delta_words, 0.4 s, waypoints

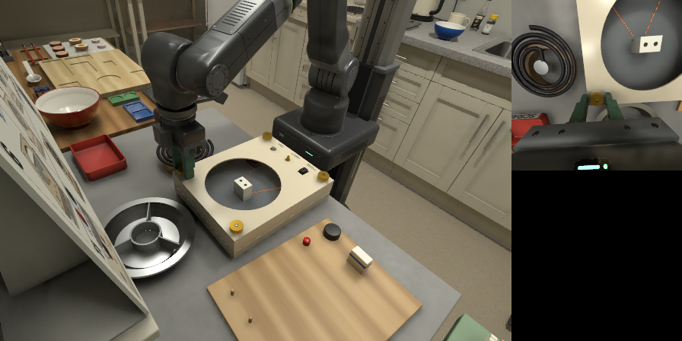R -120 412 479, 0 100 0, 65 0 -76, 31. Base. Camera 1345, 5 65 76, 100 -8 0

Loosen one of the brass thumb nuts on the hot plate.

R right 0 cw 47 B500500500
